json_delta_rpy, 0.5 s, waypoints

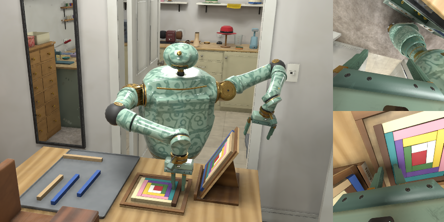R 546 -118 38, 0 0 -100, -41 -91 0, 28. L 259 361 111, -22 -15 -96, -21 -96 19, 110. Base. Camera 1760 -455 806, -92 21 -33, 22 98 2

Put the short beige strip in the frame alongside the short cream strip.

{"right": {"position": {"x": -18.1, "y": -58.9, "z": 27.5}}, "base": {"forward": 0.1, "left": -0.2, "turn_left": 0.0}}
